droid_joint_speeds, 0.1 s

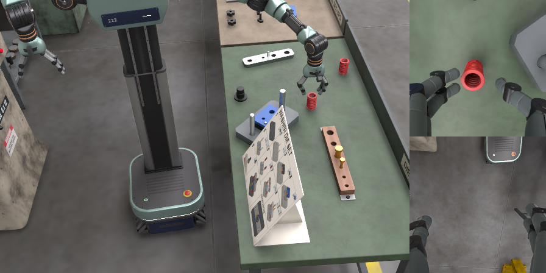R joints -7 146 123 -41 56 111, 396 -330 1361, 0 0 -100, 0 100 0, 126, tips 0 -75 146, 12 74 147, -12 74 147. L joints -10 69 59 77 -70 58, 323 716 1027, 1 1 -100, -4 -100 -1, 49, tips 0 34 145, 12 -33 146, -12 -33 147. Torso joints 940. Base. Camera 1863 133 2358, -71 5 -70, 14 99 -7

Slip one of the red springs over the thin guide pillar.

[-0.01, 0.01, 0.00, 0.01, -0.01, -0.01, 0.00, 0.000, 0.000, 0.000, 0.000, 0.000, 0.000, 0.000, 0.000, 0.000, 0.05, -0.07, -0.15, -0.04, 0.01, -0.10, 0.60, 0.000, 0.000, 0.000, 0.000, 0.000, 0.000, 0.000, 0.000, 0.000, 0.000, 0.000, 0.000, 0.00]
